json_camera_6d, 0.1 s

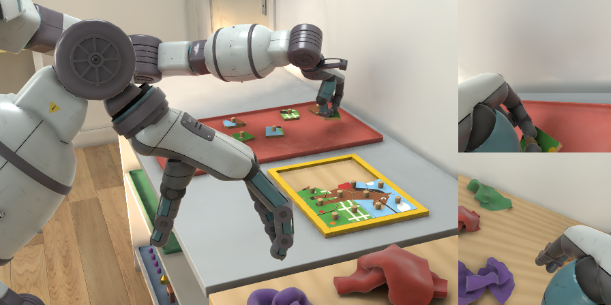R -13 99 740, 4 91 41, 99 1 -13, 119, tips 21 -14 152, 30 130 154, 6 130 155. L 275 -104 1690, 6 90 43, -50 41 -77, 0, tips 24 -43 133, 27 -71 135, 9 -56 78. Base. Camera 654, -4 -91 -41
{"right": {"position": [-0.013, 0.099, 0.740], "rotation": [0.119, -0.411, 0.904, 0.992, 0.009, -0.126], "gripper": 0.119, "thumb": [0.021, -0.014, 0.152], "index": [0.030, 0.130, 0.154], "middle": [0.006, 0.130, 0.155]}, "left": {"position": [0.275, -0.104, 1.690], "rotation": [0.866, 0.167, -0.471, -0.496, 0.405, -0.768], "gripper": 0.000, "thumb": [0.024, -0.043, 0.133], "index": [0.027, -0.071, 0.135], "middle": [0.009, -0.056, 0.078]}, "base": [0.000, 0.000, 0.000]}

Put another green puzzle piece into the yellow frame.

{"right": {"position": [-0.013, 0.099, 0.740], "rotation": [0.119, -0.410, 0.904, 0.992, 0.009, -0.126], "gripper": 0.119, "thumb": [0.021, -0.014, 0.152], "index": [0.030, 0.130, 0.154], "middle": [0.006, 0.130, 0.155]}, "left": {"position": [0.268, -0.096, 1.672], "rotation": [0.772, 0.221, -0.596, -0.632, 0.364, -0.684], "gripper": 0.000, "thumb": [0.025, -0.050, 0.130], "index": [0.028, -0.063, 0.131], "middle": [0.009, -0.055, 0.079]}, "base": [0.000, 0.000, 0.000]}
